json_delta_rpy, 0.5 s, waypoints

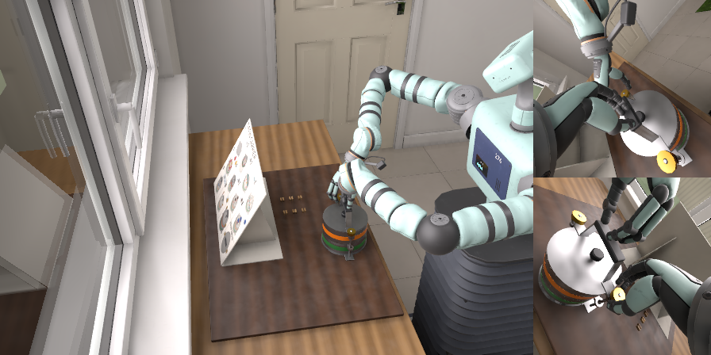R 454 -183 928, 1 0 -100, 93 37 0, 29, tips 13 18 104, 20 61 105, 6 60 105. L 460 -91 978, 0 1 -100, 5 100 1, 16, tips 13 -25 105, 20 -54 105, 5 -53 105. Base. Camera 817 1013 1954, -8 -79 -61, -99 14 -4

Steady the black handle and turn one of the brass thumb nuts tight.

{"right": {"position": {"x": 0.6, "y": -0.2, "z": -1.9}, "rotation": {"roll": 0.2, "pitch": 0.3, "yaw": -0.6}, "grip": 0.08, "thumb": {"thumb_x": 1.4, "thumb_y": 19.0, "thumb_z": -4.6}, "index": {"index_x": -1.4, "index_y": -11.9, "index_z": -1.9}, "middle": {"middle_x": -1.0, "middle_y": -11.1, "middle_z": -2.7}}, "left": {"position": {"x": 0.9, "y": -0.7, "z": -10.8}, "rotation": {"roll": -0.2, "pitch": 0.1, "yaw": -0.1}, "grip": 0.18, "thumb": {"thumb_x": -1.8, "thumb_y": -3.8, "thumb_z": -0.9}, "index": {"index_x": 0.9, "index_y": -1.7, "index_z": 0.8}, "middle": {"middle_x": 1.0, "middle_y": -1.9, "middle_z": -0.1}}, "base": {"forward": -0.1, "left": 0.0, "turn_left": 0.0}}
